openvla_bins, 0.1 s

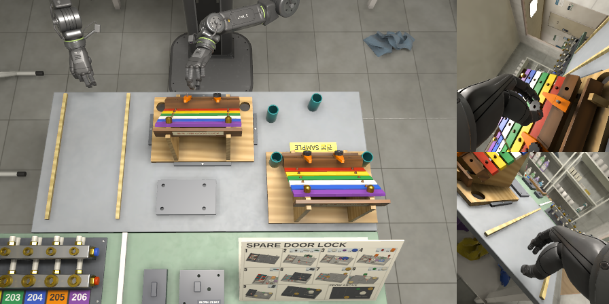R -460 -249 1313, 0 43 90, 20 89 -42, 30, tips 13 18 104, 20 61 105, 5 61 106, -8 34 56, -18 33 50. L -108 -217 1263, 1 92 40, 46 -36 81, 17, tips 12 -23 104, 20 -51 105, 5 -54 105, -9 -36 47, -18 -35 42. Base. Camera 1246, 0 -34 -94

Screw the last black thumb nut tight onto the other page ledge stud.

128 128 128 128 128 128 96 128 128 128 128 128 128 128 128 128 128 128 128 128 128 128 125 130 131 128 128 128 5 128 127 128 128 128 128 128 128 128 128 128 128 128 128 128 128 128 128
